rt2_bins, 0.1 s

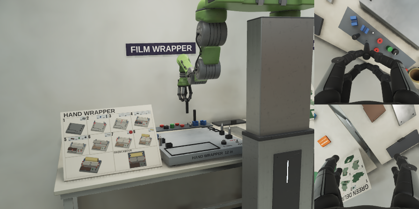R 498 -491 314, 0 0 -100, 56 83 0, 126, tips 18 -74 147, 18 74 147, -18 74 147, -18 -74 147. L 601 113 218, 0 0 -100, -51 86 0, 10, tips 18 13 145, 18 -14 145, -18 -4 146, -18 5 146. Base. Camera -983 779 462, 95 -28 -15, -29 -96 -4

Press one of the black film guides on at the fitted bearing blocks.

0 128 128 128 128 128 128 0 128 128 128 128 128 128 128 128 128 128 128 128 128 128 137 128 128 128 255 128 128 128 128 128 128 128 128 128 128 128 128 128 128 128
